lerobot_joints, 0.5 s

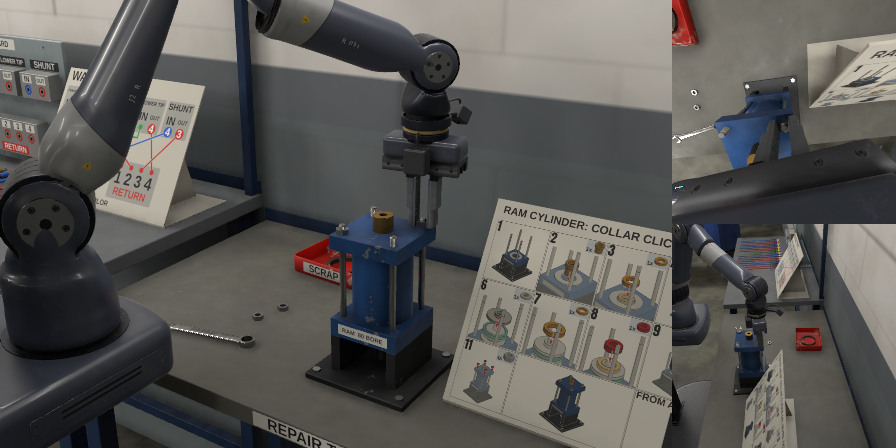R joints 40 39 73 0 69 131, 448 -325 244, 0 1 -100, 16 -99 0, 16. Torso joints 561. Base. Camera -528 -850 665, 77 53 -36, 57 -82 -2
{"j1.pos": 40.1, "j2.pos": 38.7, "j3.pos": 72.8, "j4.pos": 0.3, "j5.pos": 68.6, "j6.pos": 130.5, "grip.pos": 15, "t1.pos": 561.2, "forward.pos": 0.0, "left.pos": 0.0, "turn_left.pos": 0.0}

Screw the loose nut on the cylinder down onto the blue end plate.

{"j1.pos": 40.2, "j2.pos": 38.7, "j3.pos": 72.8, "j4.pos": 0.4, "j5.pos": 68.5, "j6.pos": 163.6, "grip.pos": 29, "t1.pos": 561.3, "forward.pos": 0.0, "left.pos": 0.1, "turn_left.pos": 0.0}
